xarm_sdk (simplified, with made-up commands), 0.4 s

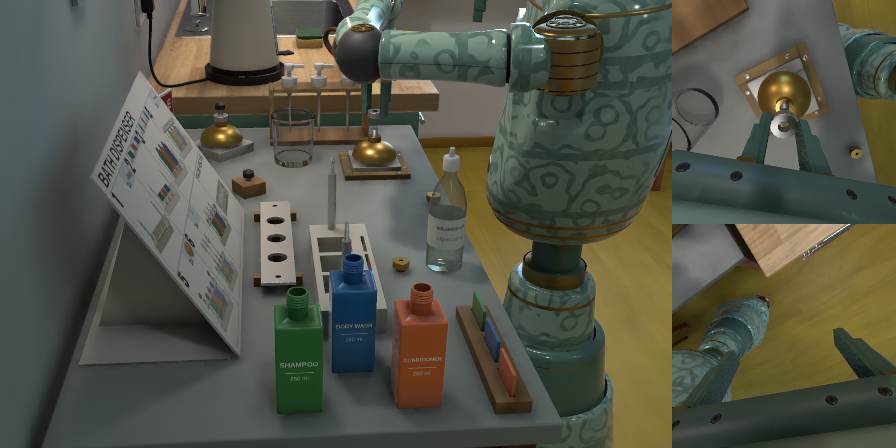R 215 -410 262, 1 0 -100, 0 -100 0, 110. L 387 -46 127, 0 0 -100, -94 34 0, 29. Base. Camera 106 1564 651, 20 -88 -43, -97 -22 1
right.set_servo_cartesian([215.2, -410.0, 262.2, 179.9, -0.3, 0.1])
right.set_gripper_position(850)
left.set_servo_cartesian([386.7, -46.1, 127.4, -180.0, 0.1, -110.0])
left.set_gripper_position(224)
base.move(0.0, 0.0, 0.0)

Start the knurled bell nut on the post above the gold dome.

left.set_servo_cartesian([386.6, -46.0, 101.6, -179.9, 0.2, -110.1])
left.set_gripper_position(0)
base.move(0.0, 0.1, 0.0)
